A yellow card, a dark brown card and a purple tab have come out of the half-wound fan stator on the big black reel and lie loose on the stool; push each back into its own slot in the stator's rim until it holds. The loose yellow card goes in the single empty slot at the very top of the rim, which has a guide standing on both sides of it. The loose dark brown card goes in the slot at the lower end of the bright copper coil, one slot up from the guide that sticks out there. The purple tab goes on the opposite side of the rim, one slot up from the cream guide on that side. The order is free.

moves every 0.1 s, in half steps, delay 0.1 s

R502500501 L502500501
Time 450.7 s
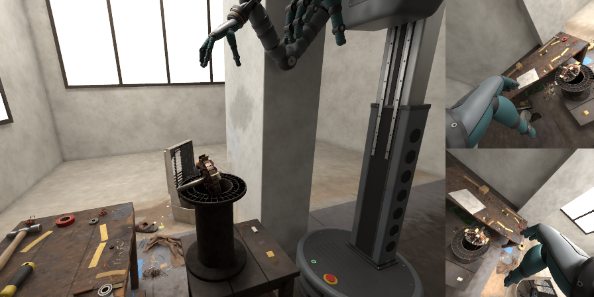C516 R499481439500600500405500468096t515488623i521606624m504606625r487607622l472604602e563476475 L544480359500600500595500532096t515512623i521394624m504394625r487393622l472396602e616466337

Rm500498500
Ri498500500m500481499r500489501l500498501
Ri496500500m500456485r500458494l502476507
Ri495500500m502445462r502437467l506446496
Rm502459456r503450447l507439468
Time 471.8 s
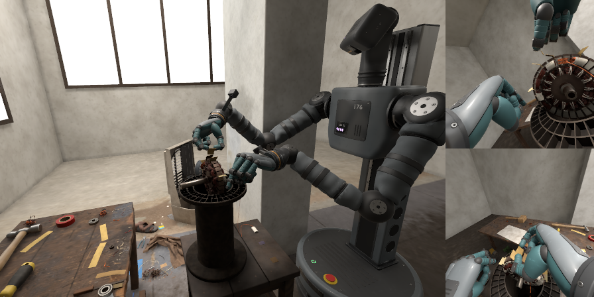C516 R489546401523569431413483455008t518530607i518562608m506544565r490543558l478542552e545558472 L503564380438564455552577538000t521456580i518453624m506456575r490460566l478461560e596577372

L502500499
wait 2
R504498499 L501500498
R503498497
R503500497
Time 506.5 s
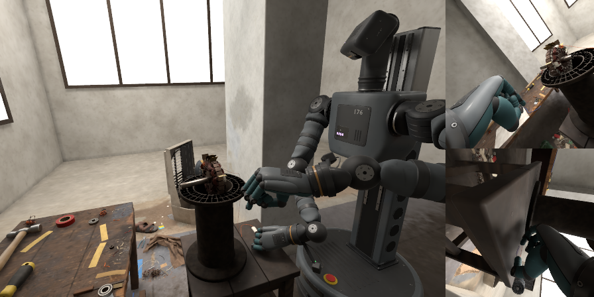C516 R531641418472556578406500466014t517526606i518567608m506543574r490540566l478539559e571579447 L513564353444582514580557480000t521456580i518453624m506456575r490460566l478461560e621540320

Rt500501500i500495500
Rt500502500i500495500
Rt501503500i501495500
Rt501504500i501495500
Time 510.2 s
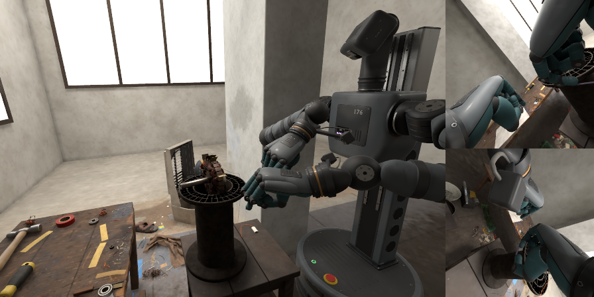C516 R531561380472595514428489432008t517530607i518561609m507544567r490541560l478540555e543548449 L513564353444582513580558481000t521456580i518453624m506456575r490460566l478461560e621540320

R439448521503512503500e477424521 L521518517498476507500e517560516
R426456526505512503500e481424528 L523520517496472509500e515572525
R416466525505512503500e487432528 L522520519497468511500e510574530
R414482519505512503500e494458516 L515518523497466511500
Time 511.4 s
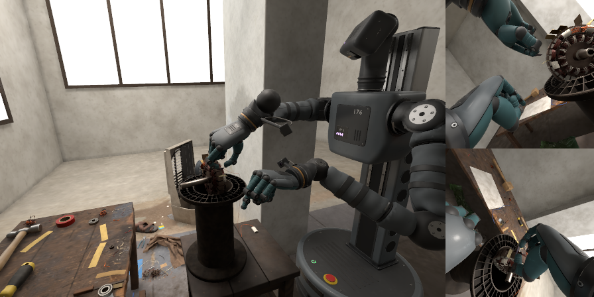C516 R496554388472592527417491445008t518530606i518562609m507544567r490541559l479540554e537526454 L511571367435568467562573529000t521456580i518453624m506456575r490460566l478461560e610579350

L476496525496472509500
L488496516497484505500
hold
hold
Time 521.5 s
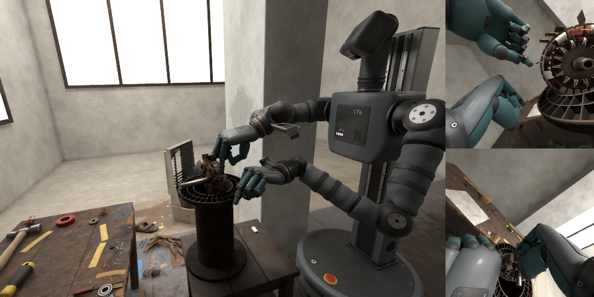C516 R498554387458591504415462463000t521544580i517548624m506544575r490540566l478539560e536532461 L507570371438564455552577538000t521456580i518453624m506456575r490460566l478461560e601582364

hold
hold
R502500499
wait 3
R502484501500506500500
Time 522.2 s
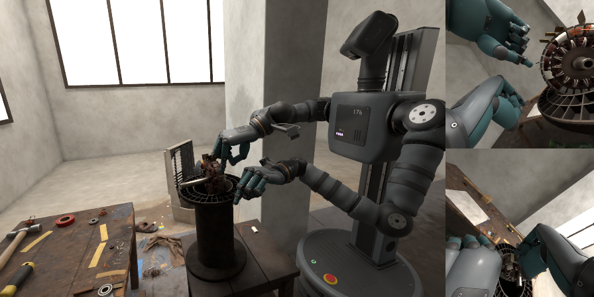C516 R498554387458591504415462463000t521544580i518546624m506544575r490540566l478539560e536532460 L507570371438564455552577538000t521456580i518453624m506456575r490460566l478461560e601582364

R501468502500512500500
R495456512500518500500
R490454523500522500500 L501498504
R484466533501524502500 L493490519
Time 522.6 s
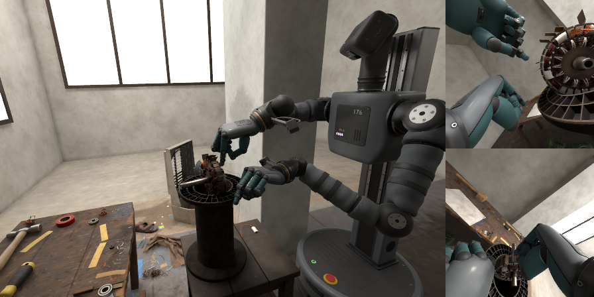C516 R497548388459591508412463470000t521544580i518546624m506544575r490540566l478539560e536529457 L507570371438564455552577538000t521456580i518453624m506456575r490460566l478461560e601582364

R479482539501522502500 L484484531
R481492536498518501500 L483482536e469488523
R485498529498514501500 L486484531
R494500516 L491490519
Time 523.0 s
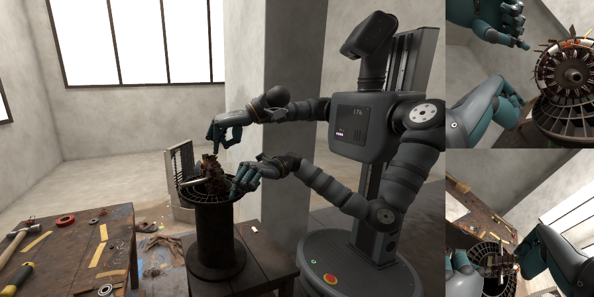C516 R493543395460591514409462485000t521544580i518546624m506544575r490540566l478539560e536526458 L504568376438564455552577538000t521456580i518453624m506456575r490460566l478461560e597580368

R500500506 L498496507
hold
hold
hold
hold
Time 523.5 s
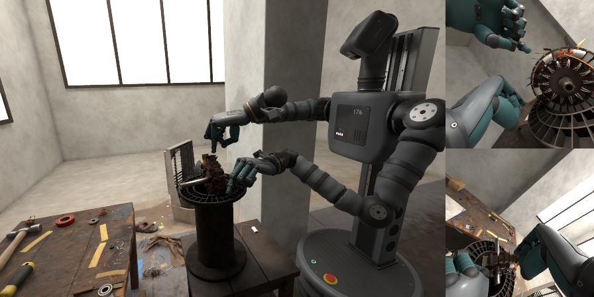C516 R492543398460591515408462488000t521544580i518546624m506544575r490540566l478539560e536526459 L503567379438564455552577538000t521456580i518453624m506456575r490460566l478461560e595580370

L502498499
L501498498
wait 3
R502504499
R500508500
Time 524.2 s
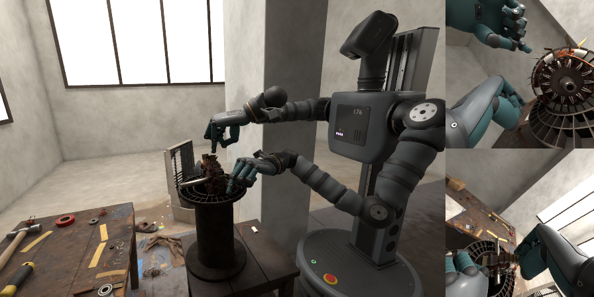C516 R492543398460591515408462488000t521544580i518546624m506544575r490540566l478539560e536526459 L503567378438564455552577538000t521456580i518453624m506456575r490460566l478461560e595580369

R500510500
R501510502e499500498
R501508502e499498504
R501502504
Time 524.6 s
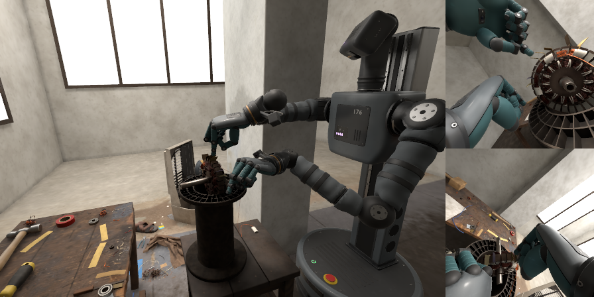C516 R491546398460591515408462488000t521544580i518546624m506544575r490540566l478539560e536527459 L503567378438564455552577537000t521456580i518453624m506456575r490460566l478461560e595580369

R501500504
R499500504
R499502504i500502501
hold
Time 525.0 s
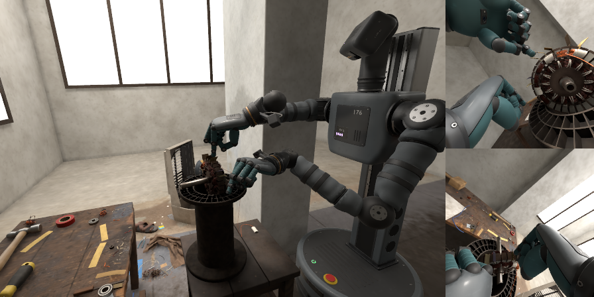C516 R491546398460591515408462488000t521544580i518546624m506544575r490540566l478539560e536527460 L503567378438564455552577538000t521456580i518453624m506456575r490460566l478461560e595580369

R501502502i499503501
R501500502
hold
hold
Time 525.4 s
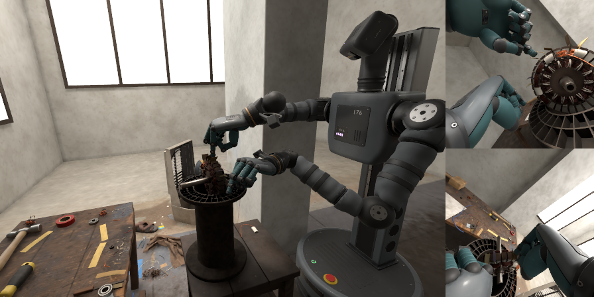C516 R491547398460591515408462488000t521544580i517548624m506544575r490540566l478539560e536527460 L503567378438564455552577538000t521456580i518453624m506456575r490460566l478461560e595580369

R502494499
R503492497
R505488496
R505488496
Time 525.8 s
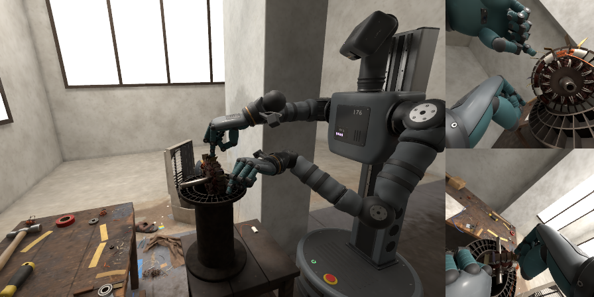C516 R491546398460591515408462488000t521544580i517549625m506544575r490540566l478539560e536527460 L503567378438564455552577538000t521456580i518453624m506456575r490460566l478461560e595580369

R503490497i500499500
R502490499
hold
hold
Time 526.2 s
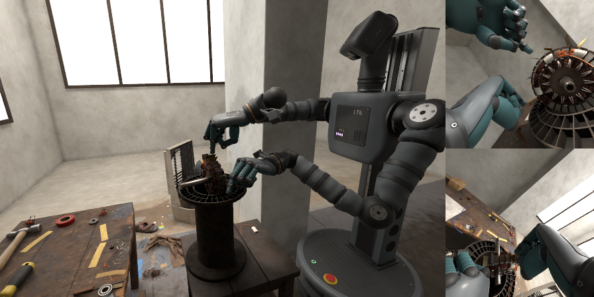C516 R491544398460591515408462488000t521544580i517548625m506544575r490540566l478539560e536526459 L503567378438564455552577538000t521456580i518453624m506456575r490460566l478461560e595580369

hold
R499502504
R498506507
R498508507
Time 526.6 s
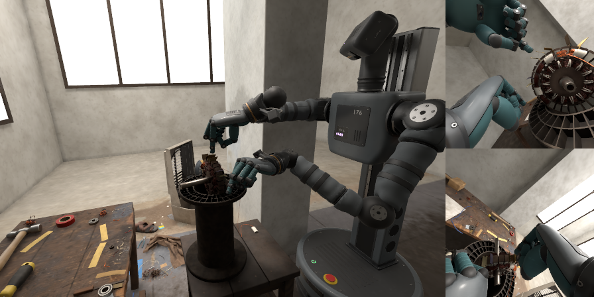C516 R491544398460591515408462488000t521544580i517548625m506544575r490540566l478539560e536526459 L503567378438564455552577538000t521456580i518453624m506456575r490460566l478461560e595580369

R499506504
hold
R500502500
hold
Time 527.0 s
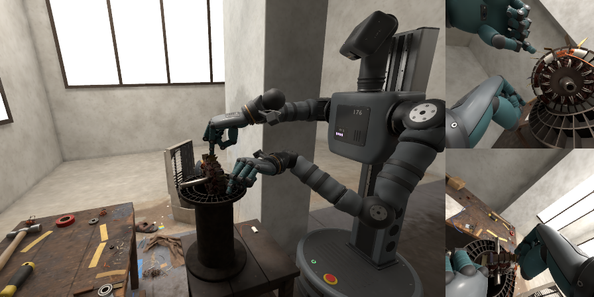C516 R491545399460591515408462488000t521544580i517548625m506544575r490540566l478539560e536527460 L503567378438564455552577538000t521456580i518453624m506456575r490460566l478461560e595580369

R499502498
R501502498
R501502498
Ri500499500
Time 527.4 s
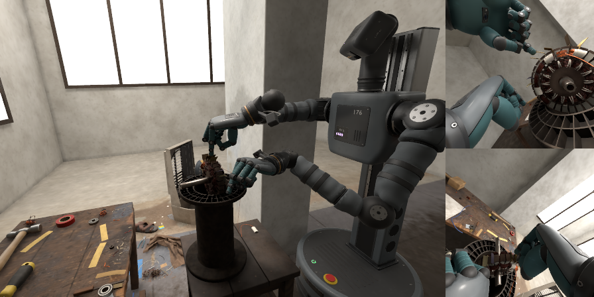C516 R490546398460591515408462488000t521544580i517548625m506544575r490540566l478539560e536527460 L503567378438564455552577538000t521456580i518453624m506456575r490460566l478461560e595580369

hold
hold
R502502499
R501502498i500501500
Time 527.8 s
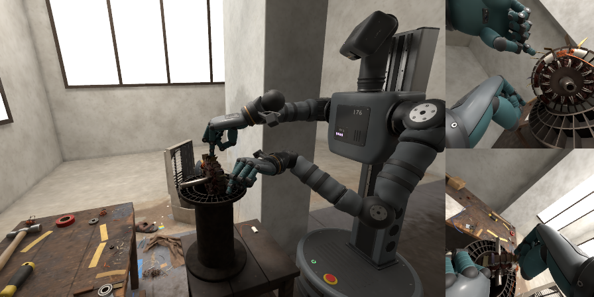C516 R490546398460591515408462488000t521544580i517547624m506544575r490540566l478539560e536527460 L503567378438564455552577538000t521456580i518453624m506456575r490460566l478461560e595580369

R500502500
R501502502
R501504502
Ri499503501
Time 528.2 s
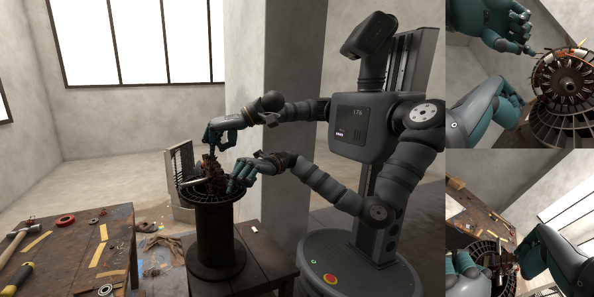C516 R490546398460591515408462488000t521544580i518546624m506544575r490540566l478539560e536527459 L503567378438564455552577538000t521456580i518453624m506456575r490460566l478461560e595580369

hold
hold
hold
hold
R501502504i500503501
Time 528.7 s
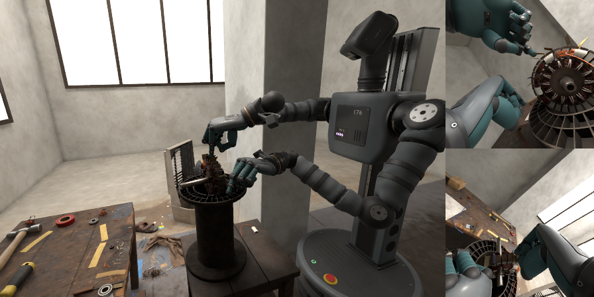C516 R490547398460591515408462488000t521544580i517547624m506544575r490540566l478539560e536527459 L503567378438564455552577538000t521456580i518453624m506456575r490460566l478461560e595580369

hold
R501500504
R501496502
R502492499i499502500
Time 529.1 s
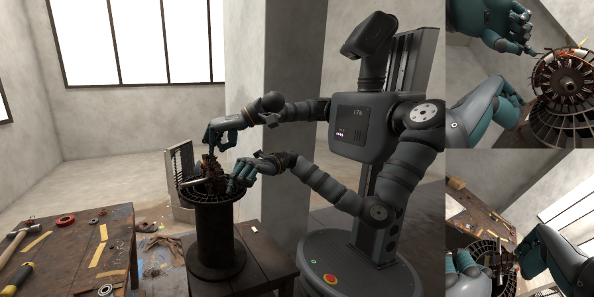C516 R490547398460591515408462488000t521544580i518549625m506544575r490540566l478539560e536527460 L503567378438564455552577538000t521456580i518453624m506456575r490460566l478461560e595580369

R505490496i499501500
R505488496i500499500
R506488498i500501501
R504488499i500501500
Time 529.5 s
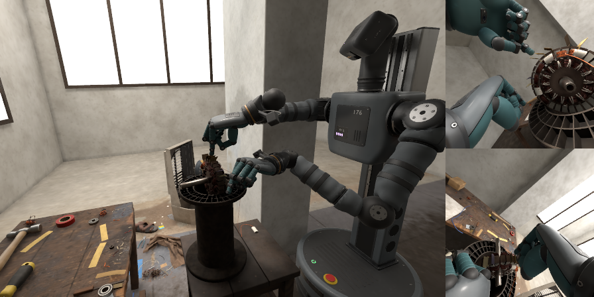C516 R491545397461591515408462488000t521544580i517547624m506544575r490540566l478539560e536527459 L503567378438564455552577538000t521456580i518453624m506456575r490460566l478461560e595580369

hold
R502498501
hold
Ri500502501
R501498502500502500500 L502500501501498502500
